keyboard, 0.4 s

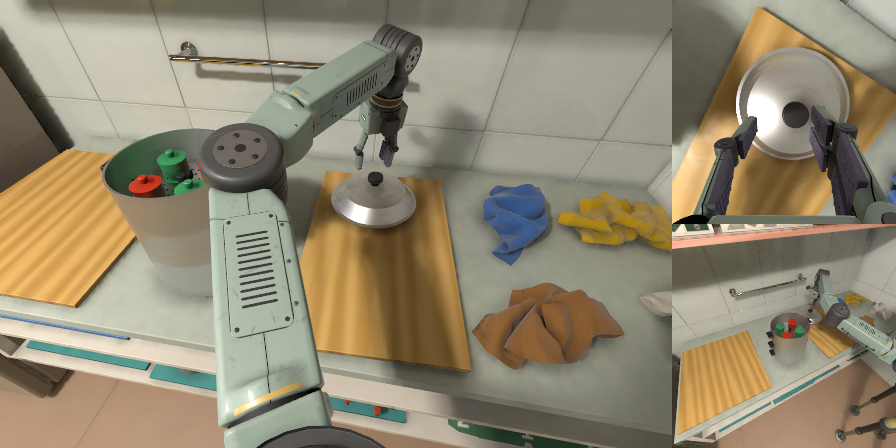R 86 408 649, -7 98 16, 93 1 38, 59. Base. Camera 560, 0 69 72, 100 0 0

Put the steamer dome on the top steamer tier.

> d13 f6 w7
